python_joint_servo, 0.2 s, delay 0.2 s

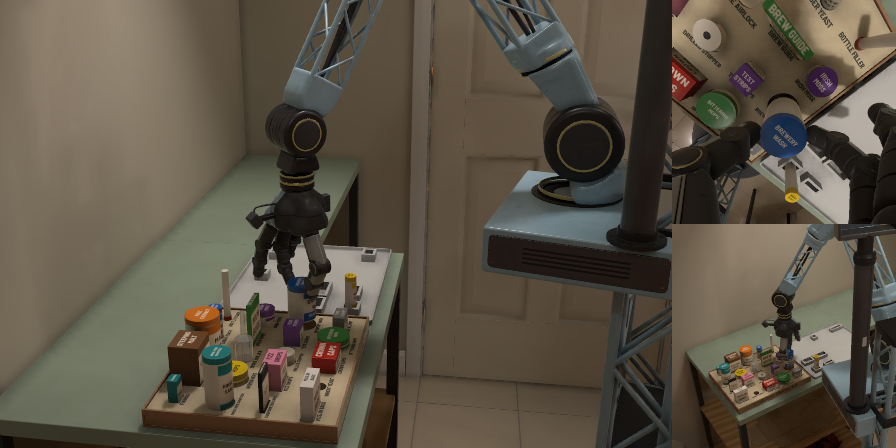R joints -11 29 24 127 -24 29 84, 492 268 114, 0 0 -100, 86 -51 0, 46, tips 0 -36 175, 30 96 176, 0 33 177, -30 105 172. Torso joints 516. Camera -119 1474 717, 38 -86 -34, -91 -40 -1
arm.servo_j([-0.199, 0.501, 0.415, 2.210, -0.413, 0.507, 1.470])
arm.gripper.move(0.046)
arm.move_thumb(0.000, -0.036, 0.175)
arm.move_index(0.030, 0.096, 0.176)
arm.move_middle(0.000, 0.033, 0.177)
arm.move_ring(-0.030, 0.105, 0.172)
torso.move(0.516)

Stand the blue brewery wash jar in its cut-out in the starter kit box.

arm.servo_j([-0.203, 0.510, 0.412, 2.211, -0.429, 0.496, 1.496])
arm.gripper.move(0.031)
arm.move_thumb(0.000, -0.028, 0.174)
arm.move_index(0.030, 0.094, 0.176)
arm.move_middle(0.000, 0.021, 0.174)
arm.move_ring(-0.030, 0.109, 0.169)
